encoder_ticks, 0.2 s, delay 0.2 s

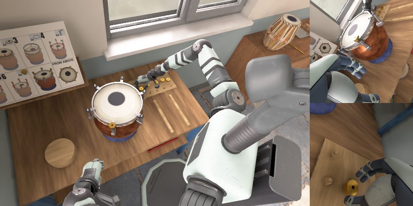R joints 106 50 16 84 -7 -2 -68, 531 -377 39, 0 0 -100, 94 33 0, 38, tips 13 14 104, 20 65 105, 5 65 105, -8 34 55. L joints 149 73 51 123 57 -29 -88, 397 241 322, -3 -1 -100, -51 86 0, 43, tips 13 -12 105, 20 -67 105, 5 -67 105, -8 -34 55. Torso joints 715. Base. Camera 246 316 1012, 13 -54 -83, -90 -42 13
3250,2620,2232,3007,1971,2021,1274,38,13,14,104,20,65,105,5,65,105,-8,34,55,3745,2878,2631,3449,2702,1717,1049,43,13,-12,105,20,-67,105,5,-67,105,-8,-34,55,715,0,0,2048

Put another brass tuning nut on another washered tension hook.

3227,2614,2238,2995,1959,2027,1276,37,13,15,104,20,65,105,5,64,105,-8,34,55,3745,2879,2631,3449,2702,1717,1049,43,13,-12,105,20,-68,105,5,-68,105,-8,-33,55,715,0,0,2048
